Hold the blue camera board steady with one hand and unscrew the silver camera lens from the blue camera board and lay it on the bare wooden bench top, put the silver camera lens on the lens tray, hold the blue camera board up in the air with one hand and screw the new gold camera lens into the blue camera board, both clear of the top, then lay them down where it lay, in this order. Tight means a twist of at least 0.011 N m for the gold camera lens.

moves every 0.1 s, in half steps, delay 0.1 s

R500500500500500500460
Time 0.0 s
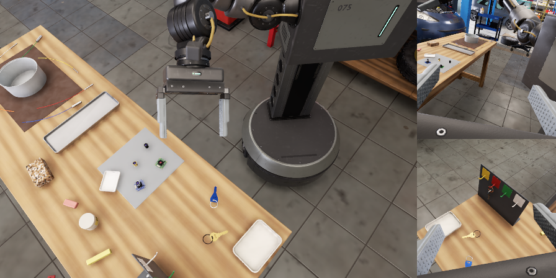C561 R483612309499554416407469481110e443580412 L607622333408507539539504592110e707650350

R490512501505502496500
R476530501512508489500
R458552501519514482500
R441572502526520474500
R428586503531524470500
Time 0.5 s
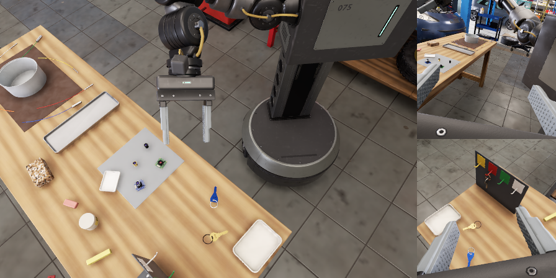C561 R477620309499562422403479485070e442583412 L607622333408507539539504592110e707650350

R426592504533528472500
R426592504534530474500
R425590505535532475500
R426588506534532477500
R426588506535534480500
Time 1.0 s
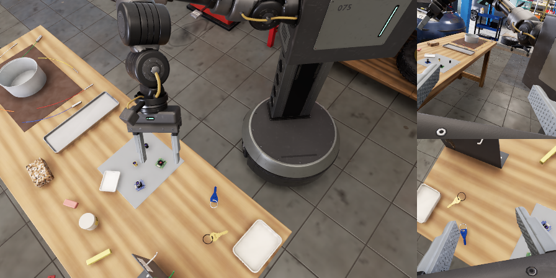C561 R457644309499584445401505509070e440588407 L607622333408507539539504592110e707650350

R426586506535536483500
R425588505534536484500
R425586505533536486500
R425586505534538489500
R433588506534538492500
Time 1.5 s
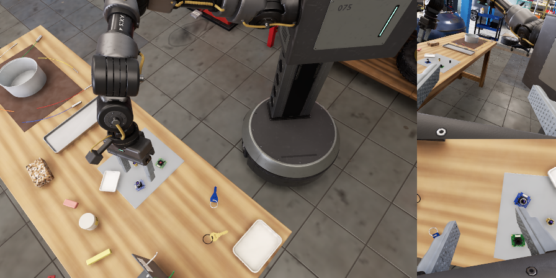C561 R438666310500597474410511542070e444586391 L607622333408507539539504592110e707650350

R447590508533538493500
R467582507528532497500
R484568506522524500500
R498542503512514500500
R501516503504506501500
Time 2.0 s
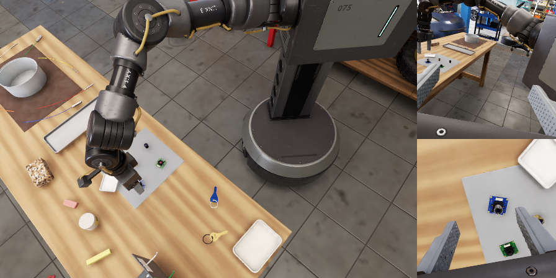C561 R428687312500600499426501567070e453593368 L607622333408507539539504592110e707650350

hold
hold
hold
R498516511500500500460
R496534521500500500460
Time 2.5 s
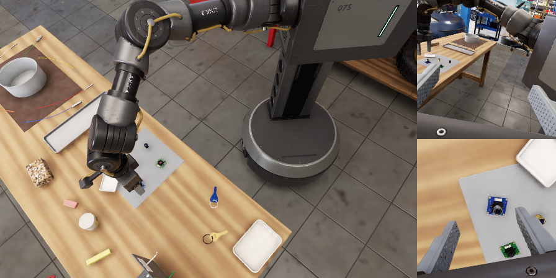C561 R428688312500600500427500568070e454595366 L607622333408507539539504592110e707650350

R495548526500500500460
R497552519500500500474
R500542512
R499528504
R502512501
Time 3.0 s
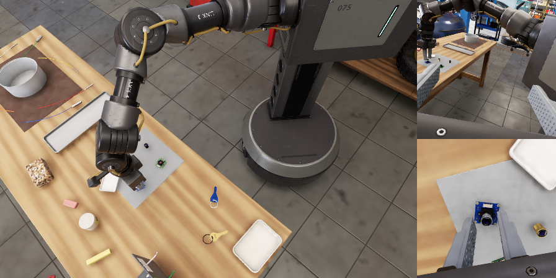C561 R427699316500600500427500568027e451600368 L607622333408507539539504592110e707650350

hold
hold
R500500500
R500500500500500500482
hold
hold
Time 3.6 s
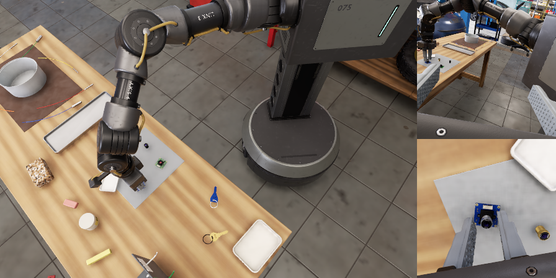C561 R427701317500600500427500568027e451601368 L607622333408507539539504592110e707650350

hold
hold
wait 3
R500480500498506496500e493500510
R506458499496514492500
R522438493493528488500
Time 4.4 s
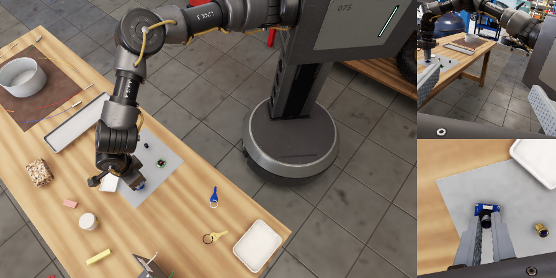C561 R427698316502600499429502570013e450601369 L607622333408507539539504592110e707650350

R542432484492538483500 L497500501
R570444474493546478500 L485510490497496498500
R591462467493550474500 L466522480491490496500
R599474462494550472500 L443536467486484493500
R602476462497550469500 L426546456482478491460
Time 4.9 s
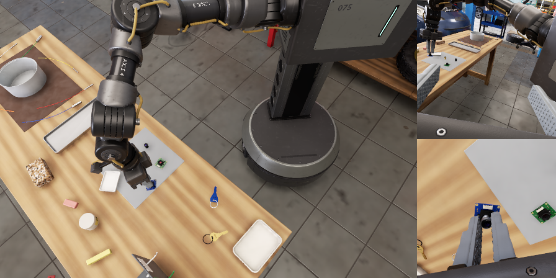C561 R443685311517598489461516591013e447597376 L602625330407510534535507593110e705649349

R602476462499548468500 L419550452479476488460
R604476463499548468500 L419552449477476487460
R606476460500548467500 L415554447478474486465
R605480461503546466500 L414554448478474486500
R605482461504544464500e503504492 L414554448477476485500
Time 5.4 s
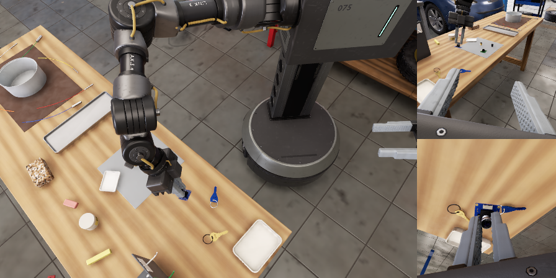C561 R470678301535591478509520598013e445600379 L581638317404525512517522596059e694649343

R605486461507544464500e507492490 L417554448477476485500
R605486461508542462500e511490483 L418554446477476485500
R606488462508542462500e514490478 L418552446478476483500
R606490462511540462500e515496474 L417552448478476483500
R604490463512538460500e518502466 L419552449478478483500
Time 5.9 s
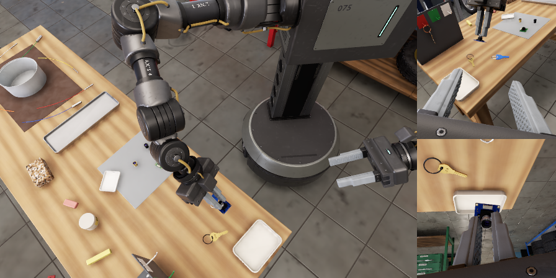C561 R497675292552579468549503587013e447598375 L560652303409539487503539592058e677649337

R602490462512536460500e523496462 L420554447479478481500
R595492465513534463500e526492460 L422552448479478481500
R575494473511526469500e526492464 L424552452482480483500
R553496482508518477500e520494473 L429548455486484486500
R528498490 L440538463488488490500
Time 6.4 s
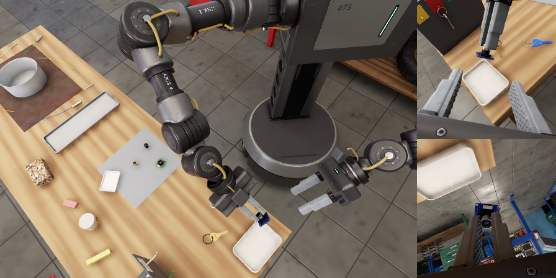C561 R520672284564566460568476569013e454596366 L539666290420548465495554584058e654647335

R511500498501502496500 L459526475491492492500
L480514487
hold
hold
hold
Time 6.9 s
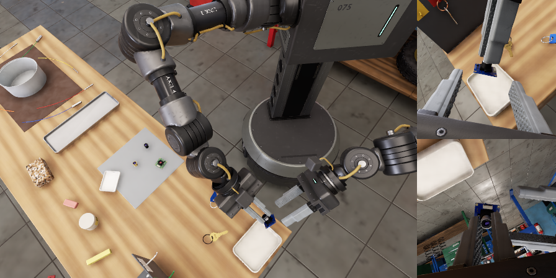C561 R523672283565564459569473567013e455596364 L532671285424550459495558581058e643646336

L500500500
L492504497
L481512490500498500500
L471518483500498500486
L464520481
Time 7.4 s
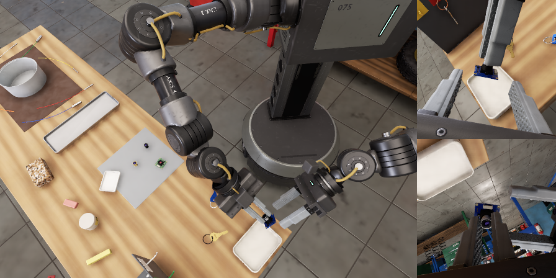C561 R523672283565564459569473567013e455596364 L529673283424550458494558581058e641646336

L471518483
L479512488497500501500e473490504
L487508494e486488500
hold
hold
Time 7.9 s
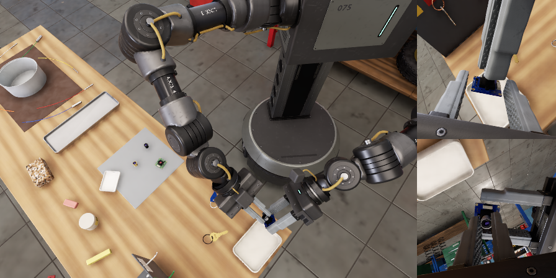C561 R523672283565564459569473567013e455596364 L523677280424550458494559581044e632644338

hold
hold
L500500500500500500479
hold
hold
L502498501
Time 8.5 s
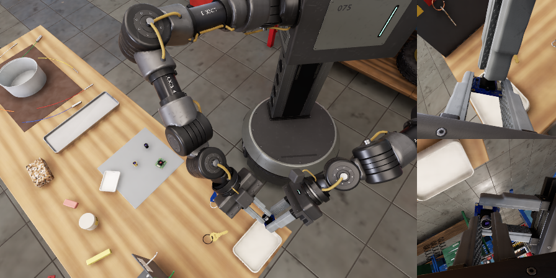C561 R523672283565564459569473567013e455596364 L523677280424550458494559581031e632643338

hold
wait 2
R500500500470470521500
R501498498436438542500 L500500500500500500490
R501498498421422551500
R503498499423422552500
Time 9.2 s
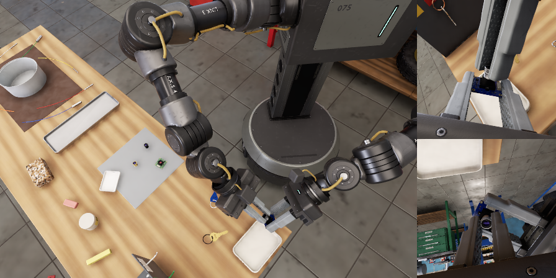C561 R523672283565564459548506587013e456595363 L523676280424550458494559581031e632643338

R502498501423424552500
R502498501421422551500
R502500501420422553500
R502500501420422553500
R502498501421422551500
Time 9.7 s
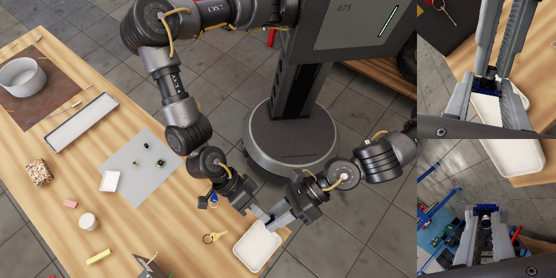C561 R523672283565564459470571564013e460589361 L523676280424550458494559581031e632643338

R502498501421422551500
R502498501420422553500
R502500501420420553500 L500500500
R502500501423422552500e514490490
R500500500423422552500e504496498
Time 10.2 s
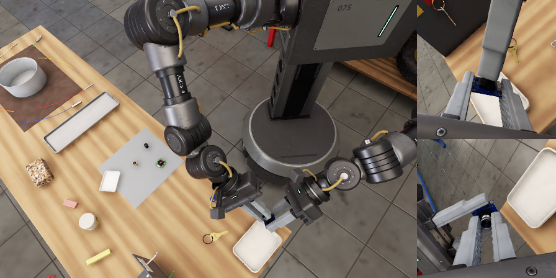C561 R523672283565564459424558470013e466584358 L524676280424550458494559581031e632643338

R500500500420422553500e501500498
R500500500421422551500e496504502
R500500500420422553500
R500500500420422553500e500500500
R502500501421422554500e497502501
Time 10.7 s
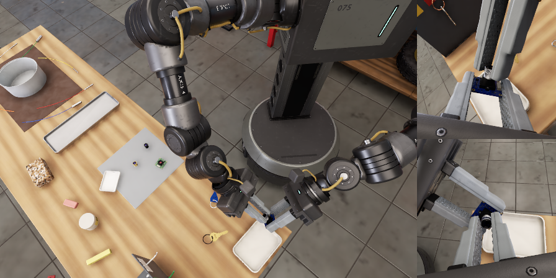C561 R523672283565564459462481410013e466584358 L523676280424550458494559581031e632643338

R500500500423422552500e499500502
R500500500420420553500
R500500500431432546510
R503498499482482512507
R503500499541540474500
